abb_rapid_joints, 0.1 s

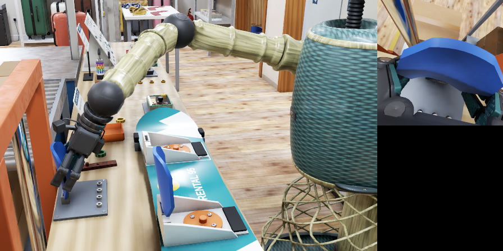R joints 105 -3 74 74 79 66 -107, 864 305 82, 52 9 -85, 16 -99 0, 96. Torso joints 454. Base. Camera 570 1203 600, -2 -92 -39, -100 2 0
MoveAbsJ [104.8,-3.4,73.8,73.5,78.7,66.4,-107.2], vmax, fine, tool0;
g_MoveTo 96.4;
Set_torso [454.1];
Set_base [0.0,0.0,0.0];

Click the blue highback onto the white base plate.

MoveAbsJ [105.3,-3.3,74.1,73.5,79.2,66.9,-107.6], vmax, fine, tool0;
g_MoveTo 86.7;
Set_base [0.1,0.0,0.0];
